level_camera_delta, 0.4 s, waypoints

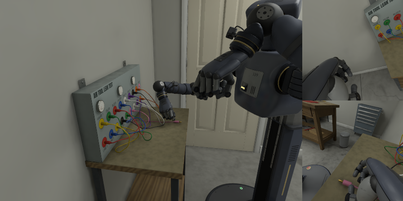R 116 483 967, 43 90 -6, -13 0 -99, 11, tips 17 29 106, 17 66 108, 6 43 74, -10 40 67, -21 39 59. L 156 181 462, 0 100 0, 99 0 15, 11, tips 18 -28 106, 17 -66 108, 6 -43 74, -10 -40 66, -22 -39 59. Base. Camera 1369, -2 35 94, 100 5 0

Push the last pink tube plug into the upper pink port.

R507528499500500500500t500499500i500501500m500500500r499500500l501500500 L500500500500500500499t500500500i500501500m500500500r500500500l500500500 B500500500
